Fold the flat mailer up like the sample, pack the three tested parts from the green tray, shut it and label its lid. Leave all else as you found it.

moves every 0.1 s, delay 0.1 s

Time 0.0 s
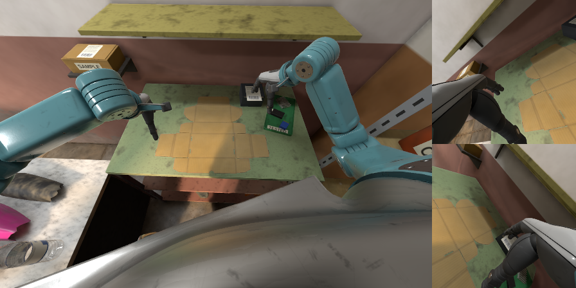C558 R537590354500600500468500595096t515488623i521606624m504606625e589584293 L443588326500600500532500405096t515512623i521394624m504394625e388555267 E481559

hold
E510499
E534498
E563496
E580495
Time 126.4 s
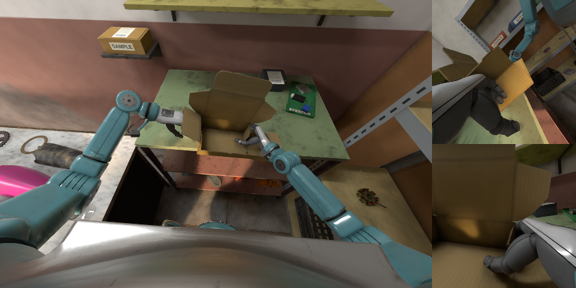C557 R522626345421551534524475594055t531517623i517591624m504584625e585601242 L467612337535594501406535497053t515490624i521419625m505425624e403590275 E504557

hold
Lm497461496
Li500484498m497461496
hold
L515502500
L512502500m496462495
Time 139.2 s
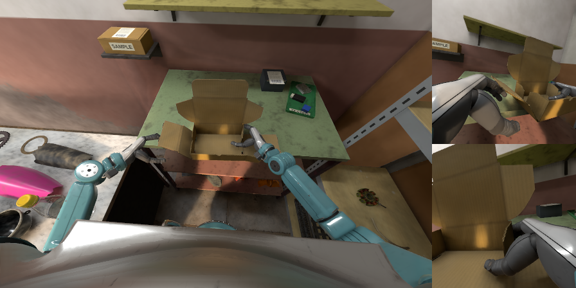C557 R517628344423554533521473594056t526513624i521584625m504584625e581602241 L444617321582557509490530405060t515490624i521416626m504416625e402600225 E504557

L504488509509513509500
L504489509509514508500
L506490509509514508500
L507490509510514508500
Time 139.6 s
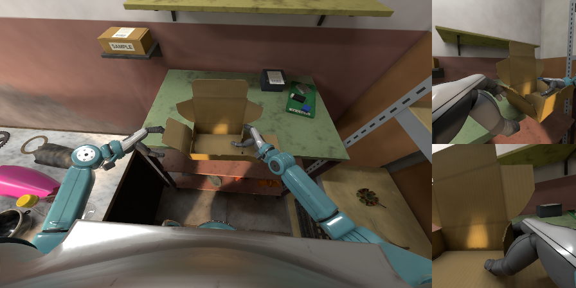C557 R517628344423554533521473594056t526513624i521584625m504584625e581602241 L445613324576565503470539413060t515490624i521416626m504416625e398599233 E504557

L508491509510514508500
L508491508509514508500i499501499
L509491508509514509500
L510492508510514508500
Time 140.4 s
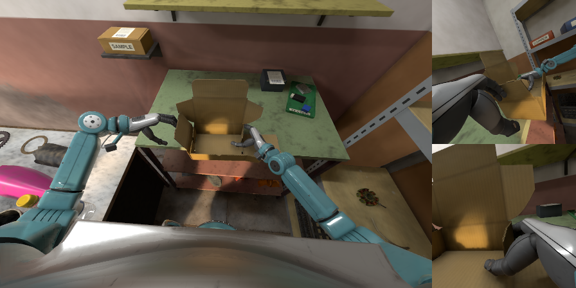C557 R517628344423554533521473594056t526513624i521584625m504584625e581602241 L452606331557582496429547447059t515490624i521417625m504416625e395595255 E504557

L508497505506508505500
L504499503503504503500i500499501
L502500501501502501500
hold
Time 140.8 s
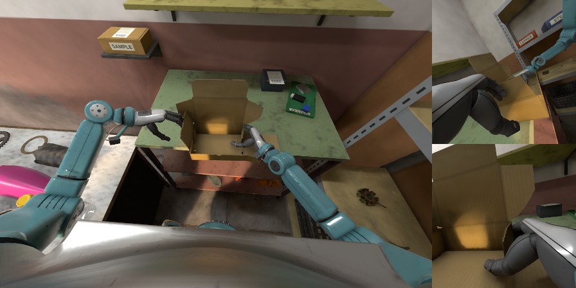C557 R517628344423554533521473594056t526513624i521584625m504584625e581602241 L455605333550587496419545461060t515490624i521415625m504416625e395593262 E504557

hold
L500500500
hold
L501500501501501501500i500501499
L503500501502502502500
L507500502504506504500
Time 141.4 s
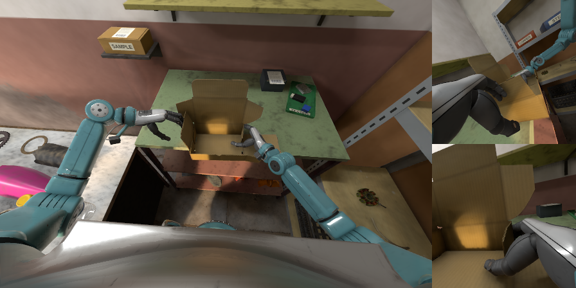C557 R517628344423554533521473594056t526513624i521584625m504584625e581602241 L456605333550587496419545462059t515490624i521416626m504416625e396593262 E504557

L512499503507510506500
L516500504509513507500
L518502504509513508500
L521505504508512507500m500500501
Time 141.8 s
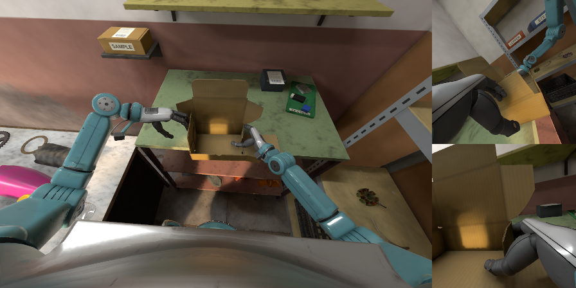C557 R517628344423554533521473594056t526513624i521584625m504584625e581602241 L460605334542591499412541478059t515490624i521416625m504416625e397591268 E504557

L523509503506510506500
L522515501504506504500i500498501
L518518500
L512515500m500498500
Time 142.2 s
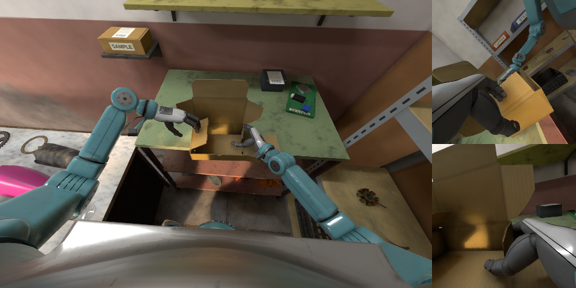C557 R517628344423554533521473594056t526513624i521584625m504584625e581602241 L468608335534594502406534494058t515490624i521418625m504418626e403591274 E504557

L506510500
Lm500497500
Li500501500
hold
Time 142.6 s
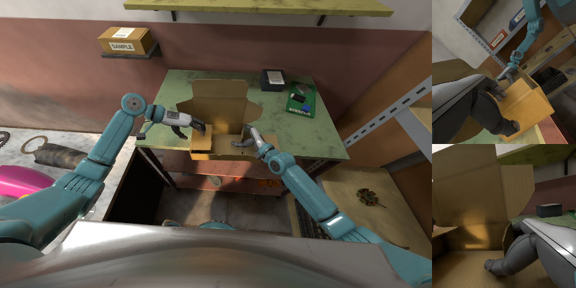C557 R517628344423554533521473594056t526513624i521584625m504584625e581602241 L472612335535594502406535495059t515490624i521415626m504416625e405592273 E504557

hold
L501502501500500501500t500495500i500504500m500505500
L502503501501500502500
L505505501503499504500t500495500i500504499
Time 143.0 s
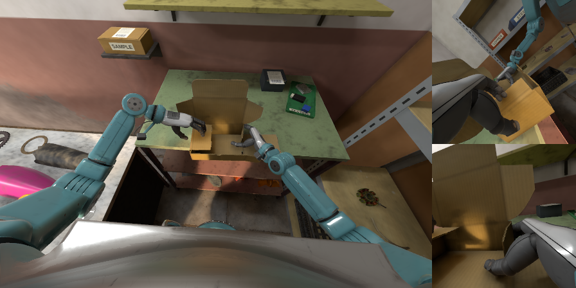C557 R517628344423554533521473594056t526513624i521584625m504584625e581602241 L472613335534594503406534495054t515487624i521419626m504418625e405592273 E504557

L507508502505499507500t500496500i500505499m500505500
L507512504507499509500t500496500i500505500m500504501
L505513506507499510500t500496500i500499501m500499501
L502514508507499510500t500496500
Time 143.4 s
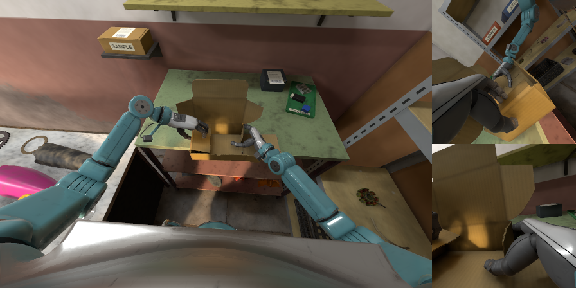C557 R517628344423554533521473594056t526513624i521584625m504584625e581602242 L475616336525596511403525497045t515483624i521424625m504422625e406592274 E504557

L500514509507500510500t500495500i500504500m500502500
L500514508507500510500t500496499i500506499m500504499
L499513506507500510500t500496499i500507499m500505499
L498512504505500509500t499495499i499505499m500504499
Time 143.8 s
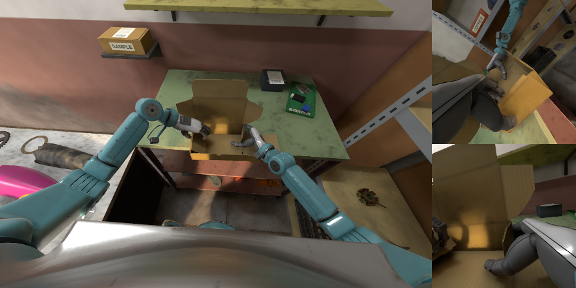C557 R517628344423554533521473594056t526514624i521584625m504584625e581602242 L475621339511597520401511499040t516480624i522427625m504424625e407592275 E504557

L497512503504500507500i499503500
L496511503503500506500
L495511503501499505500t500496500
L494510503500499504500
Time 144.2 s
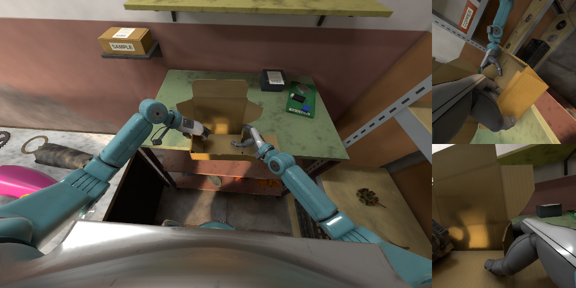C557 R517628345423554533521472594056t526514624i521585625m504584625e580602242 L474623340503597526400503500034t515477624i521430624m504427624e407592276 E504557

L493510503
L492510504
L491510504
L491509503
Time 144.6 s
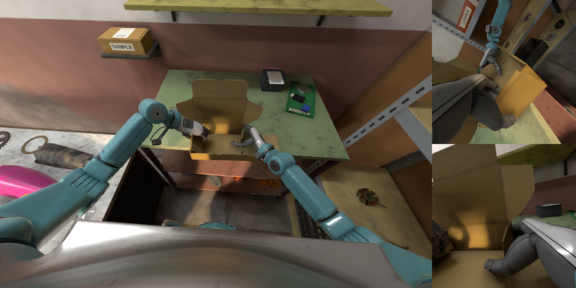C557 R517628345423554533521472594056t526514624i521585625m504584625e580602242 L473623340502597526400502501033t516475624i521428624m504427624e407592276 E504557

L491509503
hold
hold
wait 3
R500501501500500500500 L499501501500500500500
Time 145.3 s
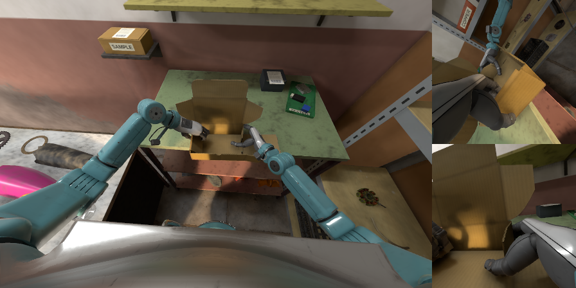C557 R517628345423554533521472594056t526514624i521585625m504584625e580602242 L473623340503597526400503501034t516474624i521426624m504425625e406592275 E504557

hold
R499502501 Li500504500
hold
L498503502
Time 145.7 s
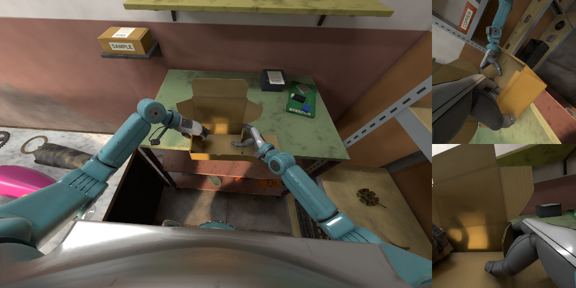C557 R517627345422553533522473594057t524512624i521584625m504584625e580602241 L473622339504596526400503501033t516475624i521427625m504427624e406592275 E504557

hold
R500504499 L498504502
R500506499500499498500 L498507502499498502500
R500507498500499497500 L498508503499498503500t500498499
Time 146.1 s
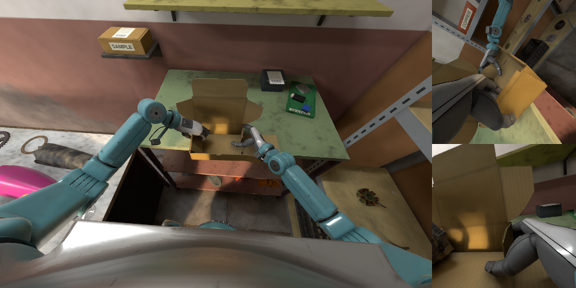C557 R517627345422553533521473594057t524512624i521584625m504584625e580602242 L473623340503597526400503500033t516475624i521429624m504427624e407592275 E504557

R500508497500499496500 L497510503500498503500t500497499m500501500
R500508498 L496510503500498503500t500496499i500502500
L494509503t500495499i500502500
L493508503t501495499i500503500m500501500
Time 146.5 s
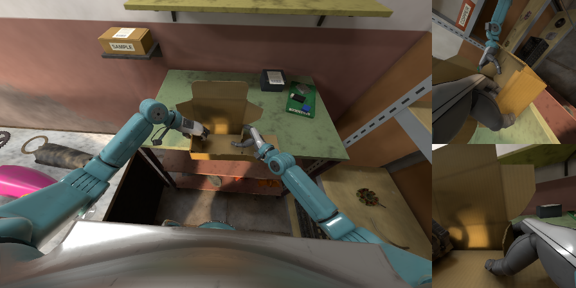C557 R517628344423555533521472594055t525514624i521584625m504584625e580602241 L473623340500597526400501499030t516474623i521429624m504427624e407592276 E504557

L492508503t501494499i500504500
Li499506500m500502500
L492508503t500495499i499507499m500503499
Lt500494499i499509499
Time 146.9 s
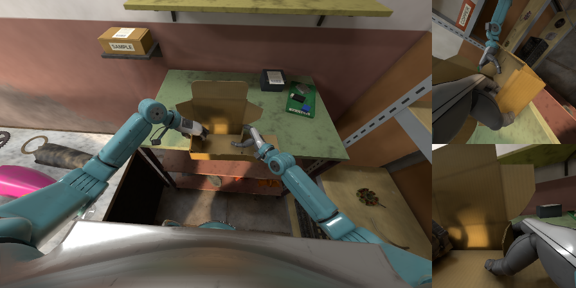C557 R517628344423555533521472594055t526514624i521584625m504584625e580602241 L472623340501597526400501499029t516471623i521428624m504427625e406592276 E504557

Lm500504499
Lt501493498i500510499
Lt502492498
Lt502491498i500511499m500504499
Lt502490498i499511498
Lt502490497i499512497m500505498
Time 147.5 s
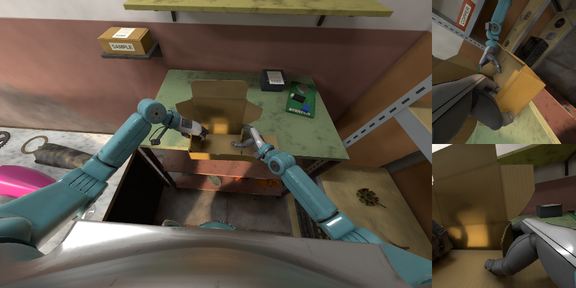C557 R517628344423555533520472594055t526514624i521584625m504584625e580602241 L472623340501597526400501499026t515470623i521429624m504428624e406591276 E504557

L494508502t502489496i499513497
L493509502t502488496
R500507499 L491509502t502487496i500513497m501505498
L488509502t502486496i500514497
L487510502t503486496i500515497m500506498
L489510501t503485495m500507498
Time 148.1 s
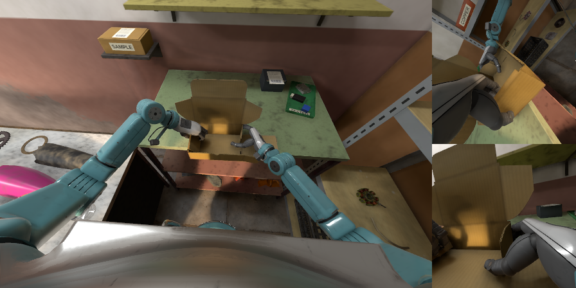C557 R516628344423555533520472594056t526514624i522584625m504584625e580602241 L471624341501596526400501499025t515469622i521429624m504428624e405591275 E504557

Lt502484495i499516497m500506499
Lt503483494m500507498
Lt503482493i499517496
Lt503481493i500518496
L500501501500500500500m501508498
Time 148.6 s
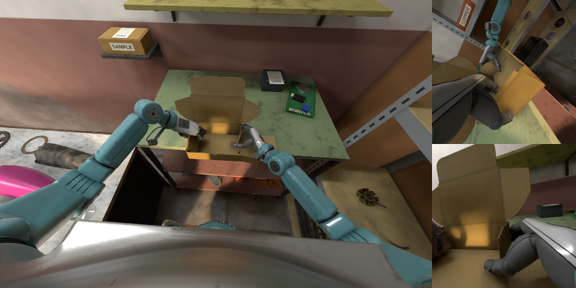C557 R516628344423555533520472594056t527513624i522584625m504584625e580603241 L469624341501596526400501499024t514468622i521429624m504428624e404591275 E504557

Lt504480492i499519495
Lt504474489i499524493m501513497
Lt504471488i499524493
hold
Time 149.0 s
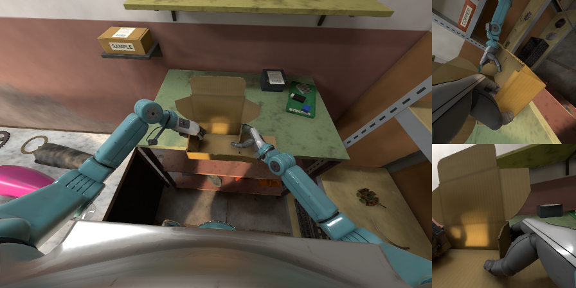C557 R517628344423555532520473594056t527513624i522584625m504584625e580602241 L470623340502596526400502499024t515469622i521431624m505430624e405591275 E504557

L500501501500500500500t504469486i499523492m500511496
hold
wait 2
L496506501501499502500t503480493i499514496m500506498
L493511501502499503500t500496499i500502500m500501500
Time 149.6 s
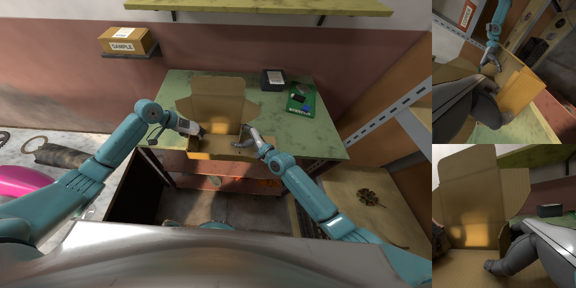C557 R517628344423555533520473594056t527513624i522584625m504584625e580602241 L470623340502596527400503499023t515469623i521432624m504432625e405591275 E504557

R500507499 L493512501507500503500t500501500i500499500m500499500
L494513502513500503500t500502500m500499500
R499507499 L495513502516500502500t500503500i500499500m500499500
R498507498 L495513503518500502500m500499500
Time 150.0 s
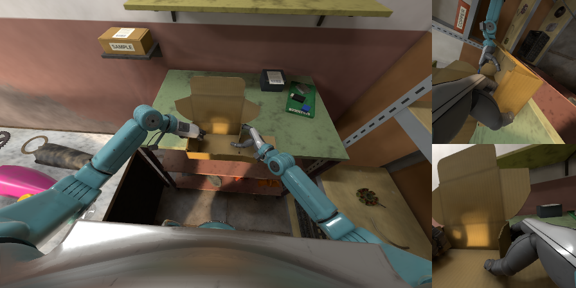C557 R516628344423555533520472594056t527513624i522584625m504584625e580603241 L470624341501592540400502500027t514471623i521429624m504429625e403592271 E504557

L495513504518500502500t500502500
L495512504518501502500
L496511504518501502500t501501501i500499501
L496510505516500502500t501496501i500503501m500502500
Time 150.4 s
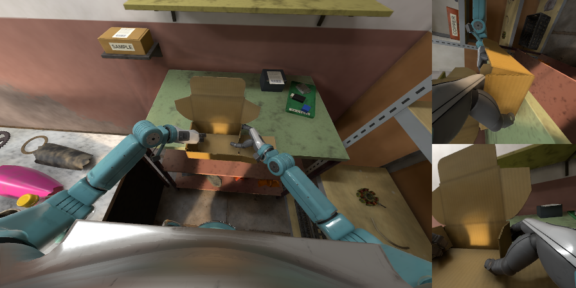C557 R516628344423555533520472594055t526514624i521584625m504584625e579603241 L470626342503578562400501503031t514473623i521427624m504428625e399595262 E504557

L496508505511499502500t502490498i500507499m500504499
L496507503506499502500t501488497i500511498m500505499
R499507499 Lt500493498i499507499m500503499
Lt500497500i499504500m500501500
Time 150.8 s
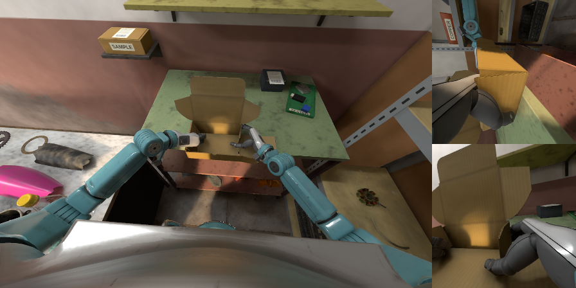C557 R516628343423555533520472594055t526514624i521584625m504584625e579603241 L470626343502570571400500503027t515470623i521427625m504430625e399596258 E504557

Lt500499500i500502500
Lt500501500i500502500m499500500
Lt500503500i500501500
Li500501500
L496508503
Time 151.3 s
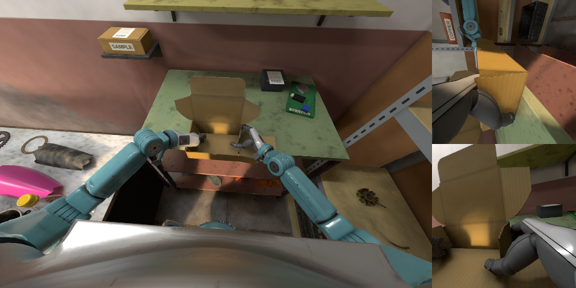C557 R516628343423555533520472594055t526514624i521584625m504584625e579603241 L470626343502570571400500503031t515472623i521425625m504429625e399596258 E504557

L497510503t500497500i500504500m501501500
L498511503t500493499i500506500m501502500
L498513503t501493499m500503500
L499514503t501496499
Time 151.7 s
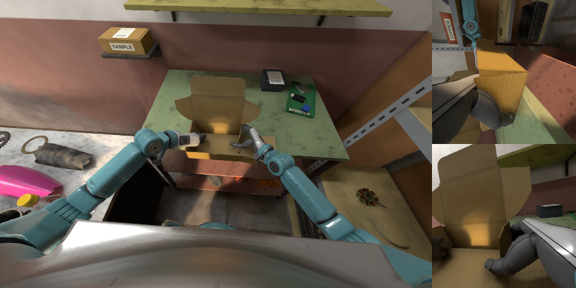C557 R516628344423555533520472594055t526515624i521584625m504584625e579603241 L470626343502570571400500503029t515471623i521426625m504429625e399596258 E504557

Lt501498500i500502500m500501500
L498515503t501500500i500501500m500499500
Lt501501500
L497515503504499501500i499500500
Lt501501500m500499500
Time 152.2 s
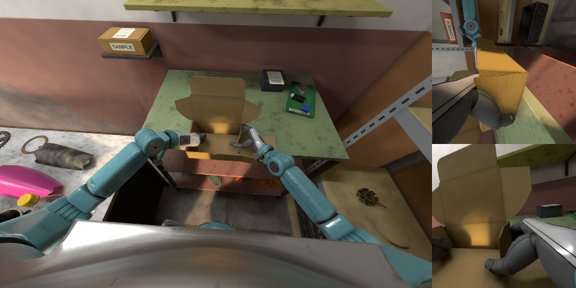C557 R516628344423555533520472594055t526515624i521584625m504584625e579603241 L470626343503571571400500504031t515474624i521426625m504429625e399596259 E504557

Lt500501500
Lt501497500i500502500m500501500
Lt501485496i500510498m500505499
Lt503473490i500519495m500509497
R499507499 Lt504467486i500523493m501511496
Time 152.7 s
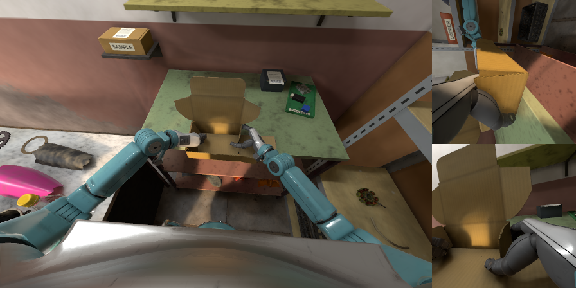C557 R516628344423555533520472594055t526515624i521584625m504584625e579603241 L470626343503571570400500503029t515472624i521427625m504430625e399596259 E504557

L499514503
R498507499 Lt504468486i499521494m500510497
R498507498 Lt504468486i499520494m500509497
L499513503503500500500
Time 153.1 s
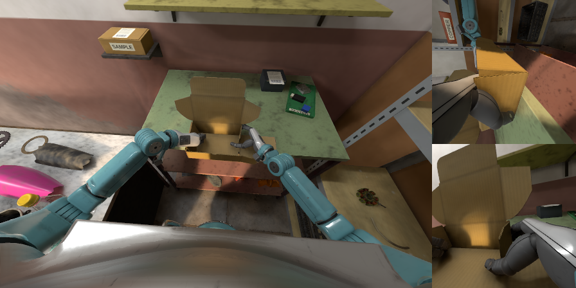C557 R516628343423555533520472594054t526515624i521584625m504584625e579603240 L470626343502571571400500503022t515469623i521432624m504434624e399597258 E504557

L499513503501500500500
L499511504496499501500
L499509505490499501500
L499506505486500501500
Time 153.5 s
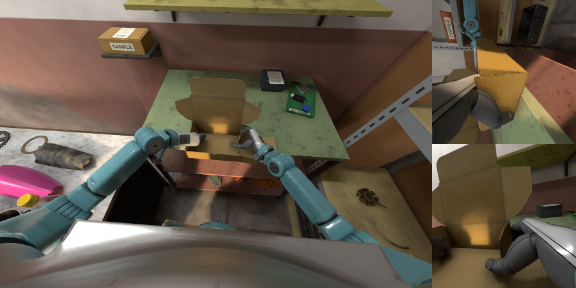C557 R516628343423555533521472594054t526516624i521585625m504584625e579603240 L470627343502575566400499503021t514469623i520432624m504434624e400596262 E504557

L499503505483500501500
L499502505481500501500e511494524
L499501505480500502500
L500500505481500502500
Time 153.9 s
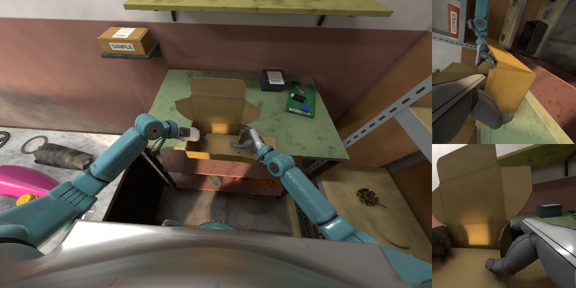C557 R516628343423555533521472594054t526516624i521584625m504584625e579603240 L470626343502589546400500504021t515469623i521432624m504434623e403593271 E504557

L499499504483500501500
L499499503487500500500
L499499502492500501500
hold
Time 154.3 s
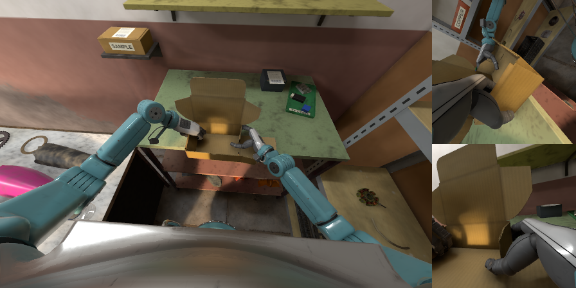C557 R516628342423555533521472594054t526515624i521584625m504584625e579603239 L470626343501596527400500505021t516468623i521432625m504433623e406590277 E504557

L500500501t501475490i500515495m500507499
Lt500479492i500512496m500506499
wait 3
R499505499 Lt501477491i499514495
R499501499 L500501501t501473489i499516495m501508499
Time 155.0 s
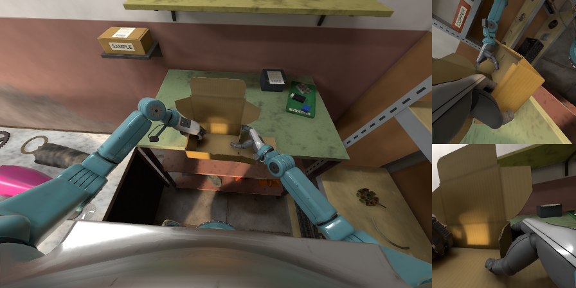C557 R516628343423555533520472594054t526515624i521584625m504584625e579603239 L470626343501596526400499505022t515469623i521432625m504433623e406590278 E504557

R499496499 L500502501t502470487i499519494m501509499
R501493498 Lt502471488i500518494
R506492498 L500503500t501478492i500512496m500506499
R515493498 Lt502475490i500514495m500507499
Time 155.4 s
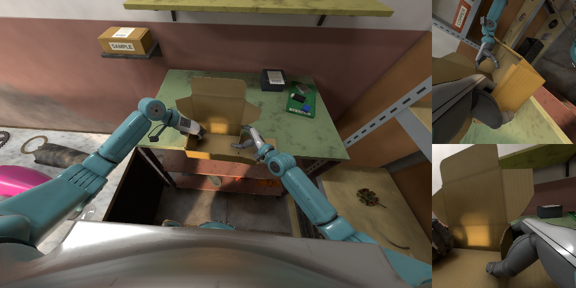C557 R516626342424556532520473594058t520511625i521584625m504584625e579603238 L470626344501596526400500505021t514468623i521433625m504433623e406590278 E504557

R522494497 Lt502472488i499516494m500508498
R528496495499499501500t499501500i500499500m500499500 Lt503468485i499519493m500509497
R530497492496498501500 Lm500509498
R526498488492496502500t500498500i500505500m500505500 Lt504469486
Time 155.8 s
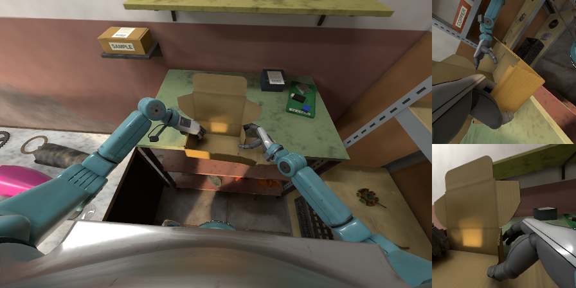C557 R524624340423556532519473594061t515508624i522584625m504584625e588600237 L470626344501596527400500505020t513468623i520433624m504433623e406590278 E504557

R520499484487494504500t500496500 Lm501510498
R516500484485494505500
R514500485486494504500
R510500489490496502500
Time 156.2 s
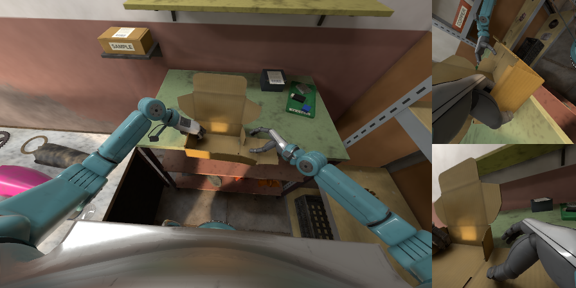C557 R533623334419556517514490599068t515505624i522588625m504588625e604588239 L470626344501596527400500505020t513468623i520433624m504433623e406590278 E504557

R505500494494498501500
R501501498
hold
R500500501
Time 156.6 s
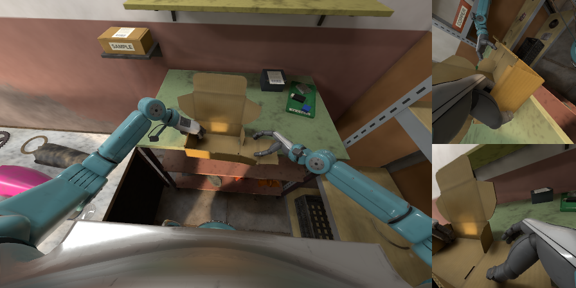C557 R536623330417556508510500600069t515505624i522588625m504589625e609582241 L470626344501596527400500505020t513468623i520433624m504433624e406590278 E504557

hold
Ri500501500
Rt500495500i500507499m500503500
Rt499482497i500521494m500514497
Rt499470491i500531488m500524493
Rt501468485i499530486m500531488
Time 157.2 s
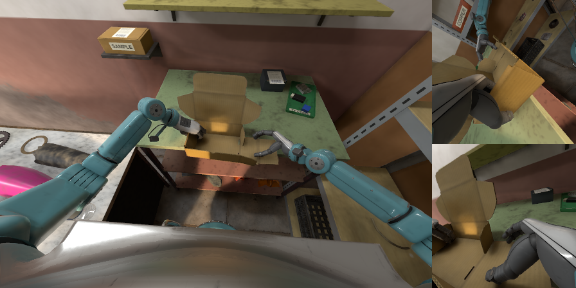C557 R536623330417556508510500600082t515499624i522597624m504593625e609582241 L470626344501596527400500505020t513468623i520433624m504433624e406590278 E504557

Rt500476484i500522487m500528486
Rt500488490
Rt500496496i500505496m500509494
Rt500499498
